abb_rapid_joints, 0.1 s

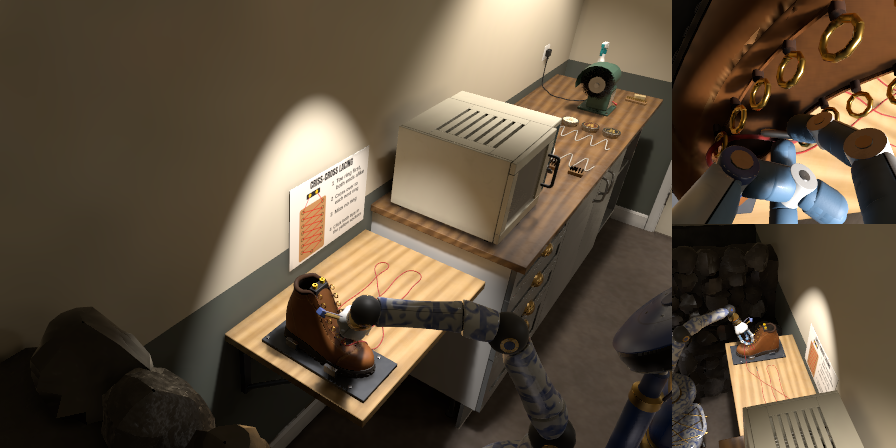R joints -10 24 11 71 -41 75 129, 626 35 920, 39 -47 -79, -27 -88 39, 18, tips 0 28 102, 10 5 147, -11 5 146. Torso joints 257. Base. Camera 121 1125 2038, 38 -75 -54, -87 -48 5
MoveAbsJ [-10.4,23.7,11.4,71.4,-41.1,75.1,128.6], vmax, fine, tool0;
g_MoveTo 18.3;
Set_thumb [0.0,28.2,101.7];
Set_index [10.0,5.3,146.6];
Set_middle [-10.6,5.4,146.1];
Set_torso [256.6];
Set_base [0.0,0.0,0.0];

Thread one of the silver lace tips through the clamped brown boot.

MoveAbsJ [-10.2,23.9,11.3,71.7,-41.2,74.6,128.7], vmax, fine, tool0;
Set_thumb [0.0,28.1,101.9];
Set_index [10.0,6.3,146.7];
Set_middle [-9.5,5.9,147.1];
Set_base [-0.1,0.0,0.0];
